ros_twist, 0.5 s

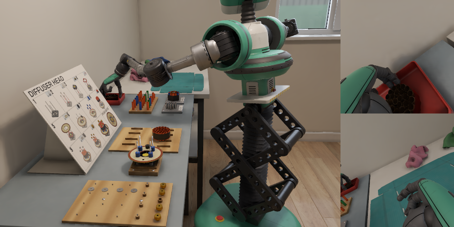R 445 -281 970, 1 86 -51, 100 -1 1, 46, tips 15 5 124, 15 88 125, 6 44 74, -10 40 66, -21 39 59. L 696 255 853, 0 0 -100, -84 -54 0, 73, tips 15 -3 124, 24 -90 125, 6 -91 125, -10 -41 65, -21 -39 59. Base. Camera -502 1259 1296, 59 -74 -34, -79 -62 -2

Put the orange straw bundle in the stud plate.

right_twist: {linear: {x: 0.000, y: 0.000, z: 0.000}, angular: {x: 0.00, y: 0.00, z: 0.00}}
right_gripper: {position: 0.046}
right_thumb: {thumb_x: 0.000, thumb_y: 0.000, thumb_z: 0.000}
right_index: {index_x: 0.000, index_y: 0.000, index_z: 0.000}
right_middle: {middle_x: 0.000, middle_y: 0.000, middle_z: 0.000}
right_ring: {ring_x: 0.000, ring_y: 0.000, ring_z: 0.000}
right_little: {little_x: 0.000, little_y: 0.000, little_z: 0.000}
left_twist: {linear: {x: -0.048, y: -0.031, z: 0.156}, angular: {x: 0.00, y: 0.00, z: 0.00}}
left_gripper: {position: 0.089}
left_thumb: {thumb_x: 0.000, thumb_y: 0.017, thumb_z: 0.000}
left_index: {index_x: 0.000, index_y: -0.018, index_z: 0.000}
left_middle: {middle_x: 0.000, middle_y: -0.016, middle_z: 0.000}
left_ring: {ring_x: 0.000, ring_y: 0.002, ring_z: 0.001}
left_little: {little_x: 0.000, little_y: 0.000, little_z: 0.000}
cmd_vel: {linear: {x: 0.000, y: 0.000}, angular: {z: 0.000}}
